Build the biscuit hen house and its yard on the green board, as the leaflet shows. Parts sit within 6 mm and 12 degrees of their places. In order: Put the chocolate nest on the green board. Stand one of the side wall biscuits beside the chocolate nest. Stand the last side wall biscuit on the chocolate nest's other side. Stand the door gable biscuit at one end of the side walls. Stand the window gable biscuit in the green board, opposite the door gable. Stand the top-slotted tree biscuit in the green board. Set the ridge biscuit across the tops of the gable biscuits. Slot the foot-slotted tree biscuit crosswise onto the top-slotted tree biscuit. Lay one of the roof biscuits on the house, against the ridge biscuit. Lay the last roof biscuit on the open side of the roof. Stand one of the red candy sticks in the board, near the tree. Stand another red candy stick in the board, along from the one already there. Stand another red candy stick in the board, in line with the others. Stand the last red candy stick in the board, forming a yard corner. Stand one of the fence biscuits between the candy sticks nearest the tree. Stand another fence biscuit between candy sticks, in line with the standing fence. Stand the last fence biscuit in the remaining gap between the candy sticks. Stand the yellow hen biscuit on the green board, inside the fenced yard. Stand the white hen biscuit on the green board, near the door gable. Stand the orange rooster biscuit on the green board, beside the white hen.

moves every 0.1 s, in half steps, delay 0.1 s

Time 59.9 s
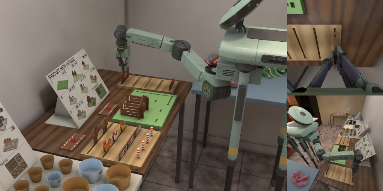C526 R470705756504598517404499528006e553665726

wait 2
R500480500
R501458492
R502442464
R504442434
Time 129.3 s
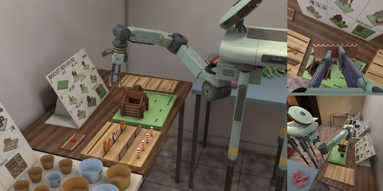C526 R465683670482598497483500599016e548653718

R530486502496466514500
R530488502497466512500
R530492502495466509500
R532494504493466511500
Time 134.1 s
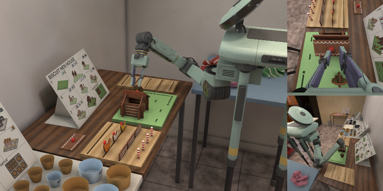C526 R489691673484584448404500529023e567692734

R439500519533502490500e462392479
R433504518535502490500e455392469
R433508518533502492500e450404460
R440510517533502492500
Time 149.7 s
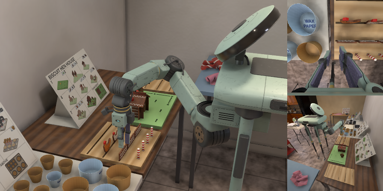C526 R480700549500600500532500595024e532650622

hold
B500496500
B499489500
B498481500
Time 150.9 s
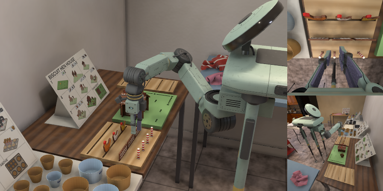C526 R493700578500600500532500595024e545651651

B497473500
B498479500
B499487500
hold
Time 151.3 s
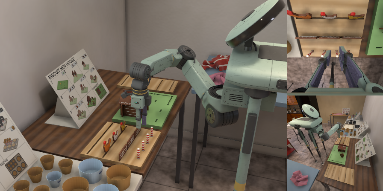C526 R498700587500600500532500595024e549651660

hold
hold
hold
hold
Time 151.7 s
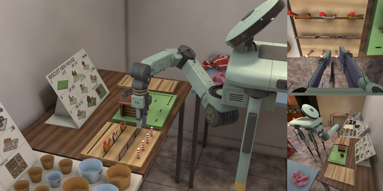C526 R497700586500600500532500595024e549651659

hold
R499480478500500500522
R497464453e461492475
R497476425e432502460
R495504407e421502448
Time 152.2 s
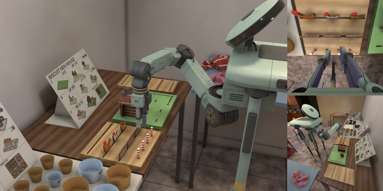C526 R497695580500600500532500595034e541650655

R494526399e410518441
R495540407500502500500e418522442
R498548435e448516460
R498546464e472516481
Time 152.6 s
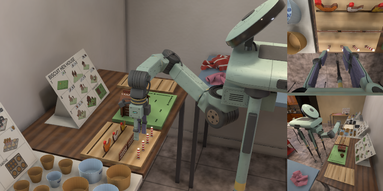C526 R496702560501600501533499594046e525652643

R500530484
hold
hold
hold
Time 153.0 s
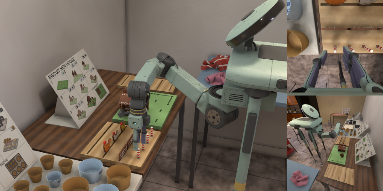C526 R496707556500600500533500594046e524654642

R500524500
R500546500
R500548500
R500536500
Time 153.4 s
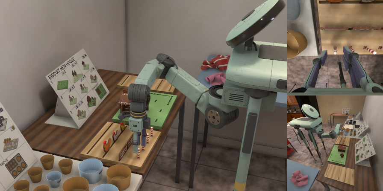C526 R496713556500600500533500594046e523657643

R502518500
hold
R500500500
R500500500500500500462
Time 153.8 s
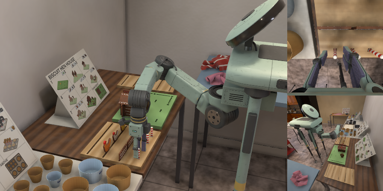C526 R496716556500600500533500594046e522658643

hold
hold
hold
hold
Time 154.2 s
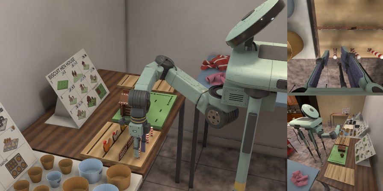C526 R496716556500600500533500594026e522658643

hold
hold
hold
R500500500500500500497
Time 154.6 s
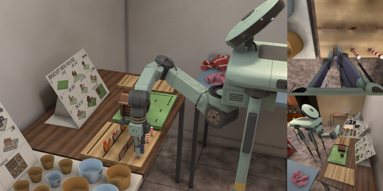C526 R496716556500600500533500594007e522658643

hold
hold
hold
hold
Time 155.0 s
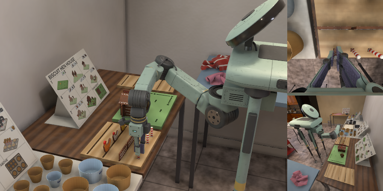C526 R496716556500600500533500594006e522658643

R500478500
R500454504
R498428518
R498416534
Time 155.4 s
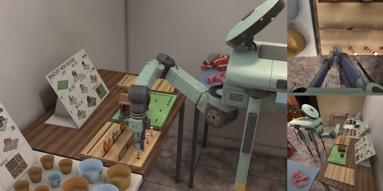C526 R496707558500600500533500594006e525654643

R497420556e541484531
R497430576e549498544
R497444594500498500500e556506551
R498456602e560512551
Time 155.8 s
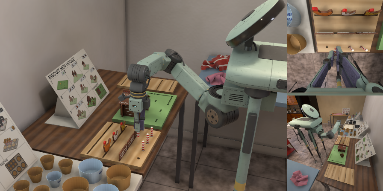C526 R495693571500600499533501594006e532652649

R498466606e561518549
R495474608e570504542
R495478610e578490537
R497478608e573492531
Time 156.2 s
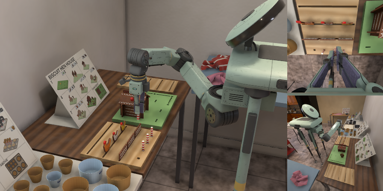C526 R495685597500600499532501595006e551654662

R497480608e574486523
R495482608502498500500e566490518
R497484610e556500517
R498486606e555488509
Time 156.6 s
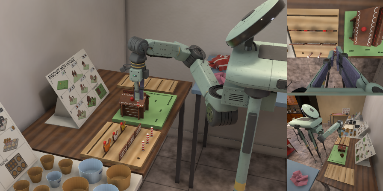C526 R494681620500600499531501595006e565653666

R495488608e548488506
R497488608
R497490610
R495492608e527486497
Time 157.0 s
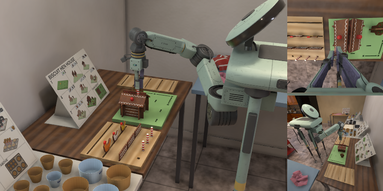C526 R494678644500600499531501595006e574653668

R495494608502498500500e523482495
R497494608
R495498608
R493498610
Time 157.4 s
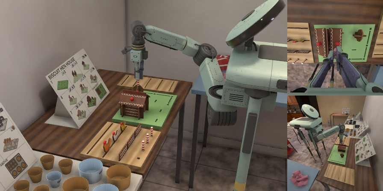C526 R493677668500600499530501595006e576651668

R495500610
R495504608
R495510608
R494518606502498500500
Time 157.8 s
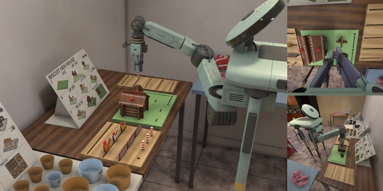C526 R493677689500600499530501595006e573652668

R494534602
R495552592
R495574580
R495590562
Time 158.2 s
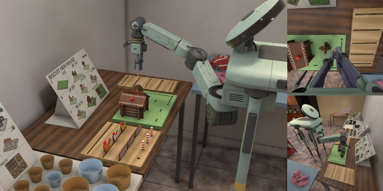C526 R493688712500600499530501595006e565658668

R494598538
R497600524
R497582512
R498558504
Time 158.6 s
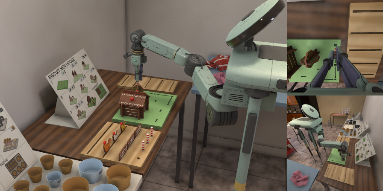C526 R492706718500600499530501596006e566666671

R498530500
hold
hold
R500500498
hold
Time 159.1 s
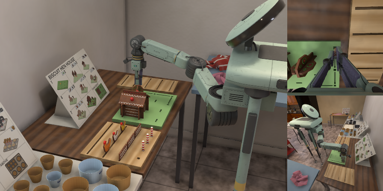C526 R492712718500600500530500596006e567670672

R500500500
hold
R496504498
R494506497498500498500
R496506500
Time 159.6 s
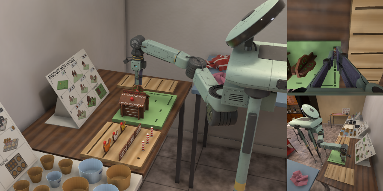C526 R491712718500600500530500596006e566670672

R500506500
R502506500
R500508500
R500512500
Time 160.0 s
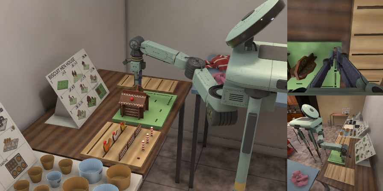C526 R491714718501600499530501596006e566671672

R500512500
R500510500
R500506500
R500504500
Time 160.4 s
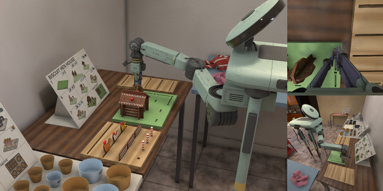C526 R491716717501600499530501596006e567672672

hold
hold
R500502500500500500508
hold
hold
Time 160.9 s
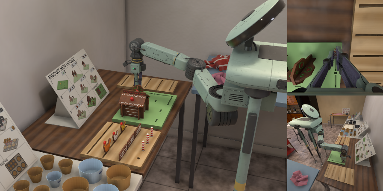C526 R491716717501600499530501596009e567672672

hold
hold
hold
hold
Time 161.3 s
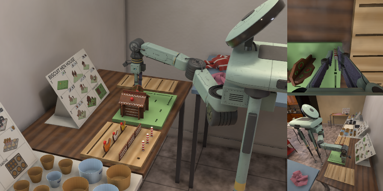C526 R491716717501600499530501595014e567672672

R500476500500500500532
R500448500
R499422492
R500412480
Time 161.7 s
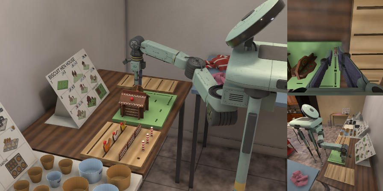C526 R491709717501600499530501595023e565667671

R503410456
R506424434
R506442414
R507460402e540470499
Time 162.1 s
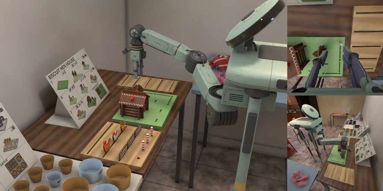C526 R492691707501600500530500595046e570659670

R506474396e543466495
R507484392498502500500
R509490392
R509492392
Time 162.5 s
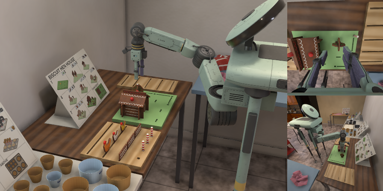C526 R493686684501600500530499595046e578653669

R509494392
R507498390
R506500394498502500500
R507502392
